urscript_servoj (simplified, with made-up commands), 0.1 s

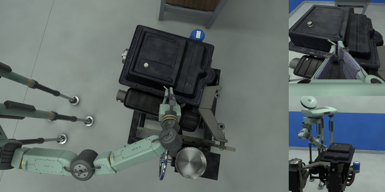R joints -45 93 -65 36 -61 79 -59, 404 733 1021, -64 50 -58, 63 78 -2, 4. Torso joints 618. Camera 476 552 1885, -14 9 -99, 56 83 0
servoj([-0.7779, 1.6243, -1.1406, 0.6286, -1.0607, 1.3857, -1.0378])
rq_move(247)
set_torso([0.618])

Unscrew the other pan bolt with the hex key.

servoj([-0.7445, 1.6248, -1.1455, 0.7044, -1.0730, 1.3383, -0.9765])
rq_move(255)
